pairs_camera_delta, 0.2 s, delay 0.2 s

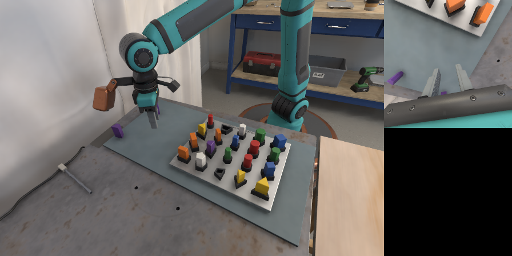R -123 -25 643, 6 75 66, 4 65 -75, 34. Camera 1244, -6 -75 -65

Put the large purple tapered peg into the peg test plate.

position x=-114 y=-17 z=+33 rotation rx=+0.8 ry=+9.3 rz=+8.7
